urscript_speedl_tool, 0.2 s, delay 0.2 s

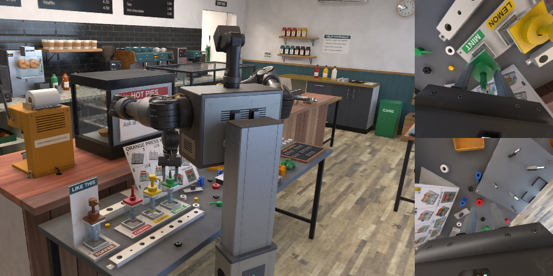R 123 584 1917, -1 100 0, 100 1 6, 32. L -160 693 1575, 0 100 0, -100 0 4, 49. Base. Camera 856, 1 29 96, 100 -3 0

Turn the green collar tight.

speedl(in_tool([0.000, 0.000, 0.000, 0.00, 0.00, 0.00]), a=5) # right
rq_move(181) # right
speedl(in_tool([0.000, 0.000, 0.000, 0.00, 0.00, 0.00]), a=5) # left
rq_move(167) # left
set_base([0.000, 0.000, 0.00])
